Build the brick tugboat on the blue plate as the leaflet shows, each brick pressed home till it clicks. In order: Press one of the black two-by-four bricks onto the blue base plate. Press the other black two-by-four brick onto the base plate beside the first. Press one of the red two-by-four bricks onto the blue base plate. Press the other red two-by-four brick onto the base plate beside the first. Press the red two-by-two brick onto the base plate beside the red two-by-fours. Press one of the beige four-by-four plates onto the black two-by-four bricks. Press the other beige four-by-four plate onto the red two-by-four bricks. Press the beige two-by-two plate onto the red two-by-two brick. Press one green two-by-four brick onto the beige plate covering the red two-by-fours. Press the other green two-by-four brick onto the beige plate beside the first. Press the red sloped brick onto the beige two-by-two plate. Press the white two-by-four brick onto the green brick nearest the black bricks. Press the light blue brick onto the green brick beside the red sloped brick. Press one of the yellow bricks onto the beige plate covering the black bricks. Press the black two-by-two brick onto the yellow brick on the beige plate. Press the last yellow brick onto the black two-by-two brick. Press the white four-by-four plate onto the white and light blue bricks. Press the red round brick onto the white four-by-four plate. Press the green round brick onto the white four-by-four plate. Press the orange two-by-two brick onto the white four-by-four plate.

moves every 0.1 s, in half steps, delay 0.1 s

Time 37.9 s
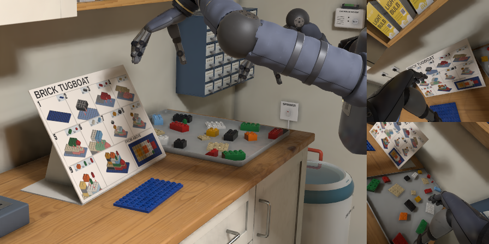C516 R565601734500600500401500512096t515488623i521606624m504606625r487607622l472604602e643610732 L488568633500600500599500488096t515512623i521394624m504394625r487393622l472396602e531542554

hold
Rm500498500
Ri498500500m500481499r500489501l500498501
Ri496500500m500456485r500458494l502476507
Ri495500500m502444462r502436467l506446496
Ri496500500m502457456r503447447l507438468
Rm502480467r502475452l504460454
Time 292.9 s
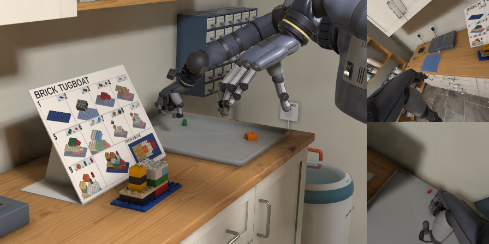C516 R489635737500600499433501575020t517523606i517571607m507544574r490540566l478539560e578552736 L535568514500600500598500520096t515512623i521394624m504394625r487393622l472396602e616544466

R437506564503558500500e402500459
R433508562503554500500e402508447
R434506559500552500500
R445514546500544500500
R456522535502534499500
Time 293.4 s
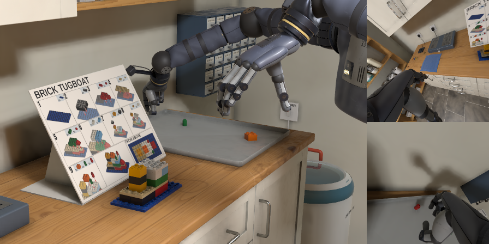C516 R474636753500600499474501597020t517523606i517571607m507544574r490540566l478539560e557554725 L535568514500600500598500520096t515512623i521394624m504394625r487393622l472396602e616544466

R473518521502520499500
R490508507501508502500
hold
hold
R498524501t500501500i500499500
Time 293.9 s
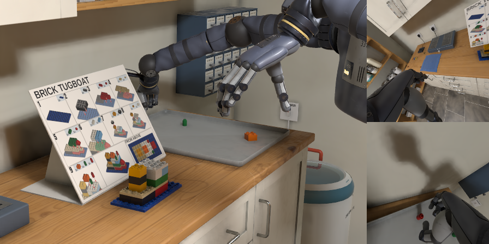C516 R469639756500600500486500599020t517523606i517571607m507544574r490540566l478539560e546560714 L535568514500600500598500520096t515512623i521394624m504394625r487393622l472396602e616544466

R494548499t500505500i500496500
R495546496
R497528500i500496500
R501512502t500502500i500496500
Ri500496500
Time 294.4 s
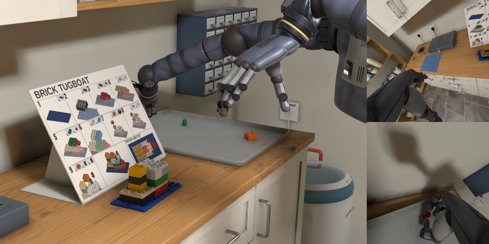C516 R468648756500600500486500599013t517527606i517566607m507544574r490540566l478539560e543566710 L535569514500600500598500520096t515512623i521394624m504394625r487393622l472396602e616544466

Rt500502500i500496500
Rt500503500i500496500
R500500500t500503500i500496500
Rt500503500i500496500
Rt500503500i500495500
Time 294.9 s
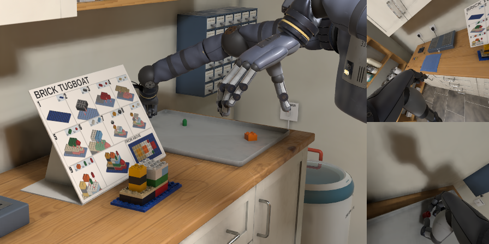C516 R468648756500600500486500599006t517531606i518560608m507544574r490540566l478539560e543567710 L535568514500600500598500520096t515512623i521394624m504394625r487393622l472396602e616544466

Ri500498500
Rt501501499i501498499m500500499r500500499l501500499
Rt501504497i501496497m500500497r500500497l501500497
Rt501506496i501493496
Rm500500497r500500497
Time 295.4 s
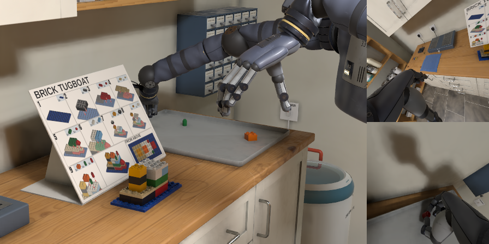C516 R468648756500600500486500599004t518533606i519559607m507544573r490540565l479539558e543567710 L535568514500600500598500520096t515512623i521394624m504394625r487393622l472396602e616544466

Rt500507498i501492497m500500497r500500497l501500497
Rm500500497r500500497
Rm500500497r500500497
Ri502492496m500500497r500500497l500500498
hold
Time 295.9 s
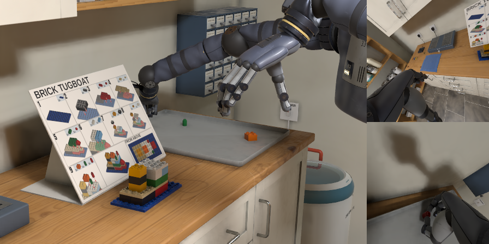C516 R468648756500600500486500599003t517533606i518559608m507544568r490540560l479539555e543567710 L535568514500600500598500520096t515512623i521394624m504394625r487393622l472396602e616544466

Rm500500497r500501497l500500498
hold
R500494500m500500497l500501498
R502468496
R509444491500496500500m500501498r499501499
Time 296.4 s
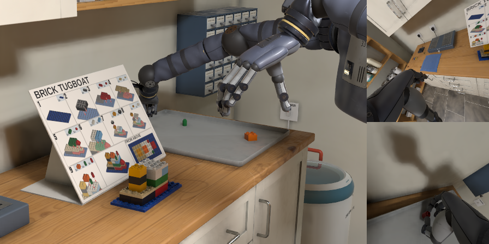C516 R468647756500600500486500599003t517533606i519559608m507544564r491541557l479540552e543566710 L535568514500600500598500520096t515512623i521394624m504394625r487393622l472396602e616544466

R526446474500488500500
R543462457500480500500t501507497r499501499l500501499e560448565
R553476443500474500500e570460561
R561486430499468498500e575474555
R566490420499464498500
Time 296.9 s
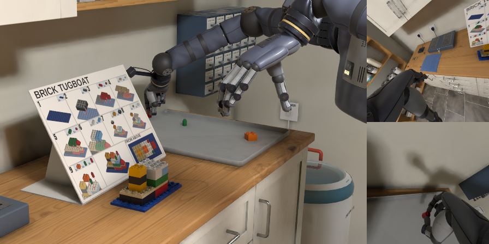C516 R478636746500600501470499595004t517533606i519559608m507545563r490542556l478541551e557553725 L535568514500600500598500520096t515512623i521394624m504394625r487393622l472396602e616544466

R564490414500462500500
R563492412499462498500
R559492410497460500500
R555492408499460498500
R551492406499458498500
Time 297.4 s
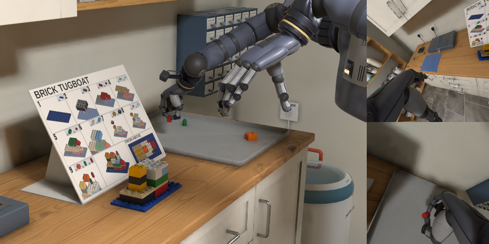C516 R495633722499600501438499579004t517533606i519559608m507545563r490542556l478541551e575551735 L535568514500600500598500520096t515512623i521394624m504394625r487393622l472396602e616544466

R546492402499458498500
R539492399499456498500
R532490399499456498500
R526490398499456498500
R517492395498456501500
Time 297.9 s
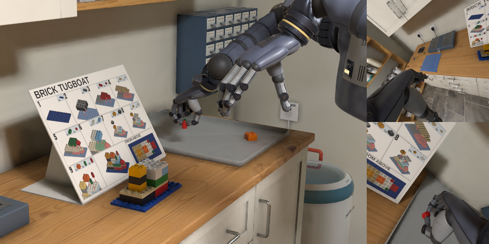C516 R506630692500600501410500544004t517533606i519559608m507545563r490542556l478541551e580551736 L535568514500600500598500520096t515512623i521394624m504394625r487393622l472396602e616544466

R509492394498456501500
R501490394499456498500e447496481 Le501500502
R491490394499456498500e436488474
R481488396500456500500e431490465
R475490398500458500500
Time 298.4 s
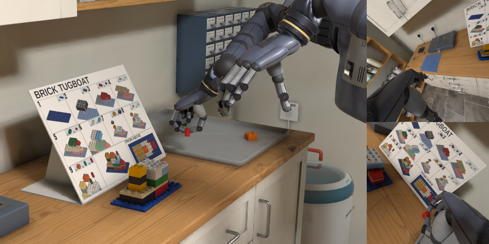C516 R505628664500600501400500504004t517533606i519559608m507545563r490542556l478541551e565550730 L535568514500600500598500520096t515512623i521394624m504394625r487393622l472396602e616544466

R469490400499460498500
R458490402499462498500t502507497r500501500l500501500
R452490404498462501500
R447490407498464501500e436484440
R444492413498464501500e437482432
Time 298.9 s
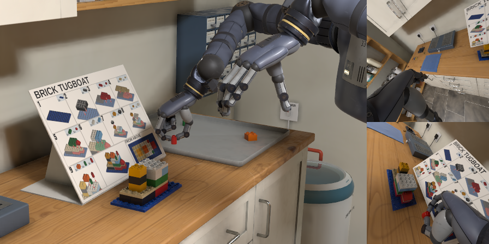C516 R495625639500600500404500471004t518533606i519558608m507545563r490543556l478542551e549549719 L535568514500600500598500520096t515512623i521394624m504394625r487393622l472396602e616543466

R439492416500466500500
R443498425500472500500
R453506443498478501500
R470514465498486501500
R485508486498494501500
